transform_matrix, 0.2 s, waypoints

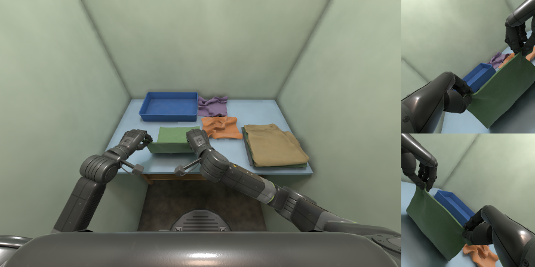R 401 44 175, 46 18 -87, 81 32 49, 0, tips 15 42 125, 23 52 126, 4 52 124, -12 47 122, -28 49 109. L 402 234 173, 48 -12 -87, -84 22 -49, 0, tips 14 -48 121, 23 -55 126, 3 -55 125, -13 -48 122, -28 -50 109. Base. Head 0 52. Camera 65 1 665, 62 0 -79, 0 -100 0
right matrix: -0.371 0.809 0.455 0.401 0.929 0.323 0.183 0.044 0.001 0.491 -0.871 0.175; gripper: 0.000; thumb: 0.015 0.042 0.125; index: 0.023 0.052 0.126; middle: 0.004 0.052 0.124; ring: -0.012 0.047 0.122; little: -0.028 0.049 0.109
left matrix: -0.248 -0.843 0.477 0.402 -0.969 0.218 -0.119 0.234 -0.004 -0.492 -0.871 0.173; gripper: 0.000; thumb: 0.014 -0.048 0.121; index: 0.023 -0.055 0.126; middle: 0.003 -0.055 0.125; ring: -0.013 -0.048 0.122; little: -0.028 -0.050 0.109
base: 0.000 0.000 0.000
head: 0.000 0.906

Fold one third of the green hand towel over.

right matrix: -0.371 0.821 0.433 0.391 0.929 0.328 0.175 0.044 0.002 0.467 -0.884 0.165; thumb: 0.019 0.077 0.106; index: 0.019 0.030 0.116; middle: 0.005 0.044 0.121; ring: -0.012 0.048 0.122
left matrix: -0.248 -0.855 0.455 0.393 -0.969 0.221 -0.112 0.235 -0.005 -0.468 -0.884 0.163; thumb: 0.019 -0.070 0.108; index: 0.020 -0.035 0.117; middle: 0.005 -0.047 0.121; little: -0.028 -0.051 0.109
